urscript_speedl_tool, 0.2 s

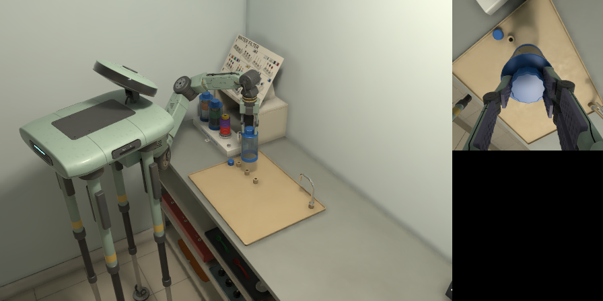R 105 988 1590, 3 100 0, 100 -3 -9, 42. Base. Camera 1243, 0 57 82, 100 0 0

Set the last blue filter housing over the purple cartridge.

speedl(in_tool([0.093, -0.204, -0.089, -0.15, 0.07, -0.60]), a=5)
rq_move(192)
set_base([0.000, 0.000, 0.00])
